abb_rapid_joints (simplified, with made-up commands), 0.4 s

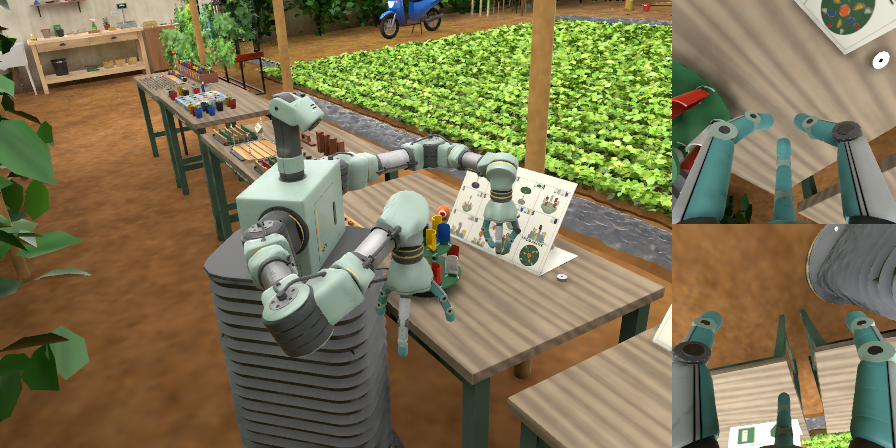R joints 101 62 -76 126 -121 134 107, 368 -290 277, 1 0 -100, -1 100 0, 142, tips 0 -82 147, 71 41 147, -71 41 147. L joints 85 54 -84 97 -130 113 35, 505 329 140, 0 0 -100, 87 49 0, 28, tips 0 22 147, 19 -11 146, -19 -11 147. Torso joints 320. Base. Camera 569 -1212 942, -31 85 -42, 95 30 -9
T_ROB_R: MoveAbsJ [101.4,61.6,-76.3,125.9,-121.3,133.6,107.5], v10, fine, tool0;
T_ROB_R: g_MoveTo 142.1;
T_ROB_R: Set_thumb [0.0,-81.8,146.7];
T_ROB_R: Set_index [70.7,40.8,146.7];
T_ROB_R: Set_middle [-70.7,40.8,146.7];
T_ROB_L: MoveAbsJ [85.0,54.4,-83.7,97.4,-129.9,112.8,35.1], v10, fine, tool0;
T_ROB_L: g_MoveTo 28.1;
T_ROB_L: Set_thumb [0.0,22.0,146.9];
T_ROB_L: Set_index [19.2,-10.9,146.4];
T_ROB_L: Set_middle [-18.9,-11.4,146.6];
Set_torso [320.4];
Set_base [0.0,0.0,0.0];

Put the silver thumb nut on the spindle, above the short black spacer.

T_ROB_R: MoveAbsJ [101.5,61.6,-76.0,126.4,-121.1,133.7,107.9], v300, fine, tool0;
T_ROB_L: MoveAbsJ [85.0,54.8,-83.6,98.1,-129.8,112.8,35.3], v300, fine, tool0;
T_ROB_L: Set_index [19.2,-10.4,146.3];
T_ROB_L: Set_middle [-19.1,-11.4,146.6];
Set_base [67.5,-69.0,0.0];
